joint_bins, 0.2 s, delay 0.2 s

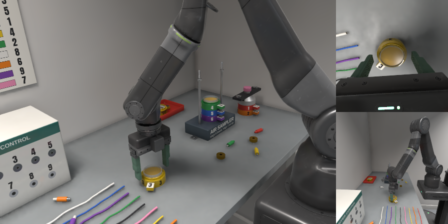R joints -32 43 100 0 36 40, 459 176 842, 0 0 -100, -14 -99 0, 86. Torso joints 459. Base. Camera -73 635 1323, 65 -65 -40, -72 -69 -5

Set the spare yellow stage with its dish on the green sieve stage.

128 134 128 128 122 128 200 128 128 128 128
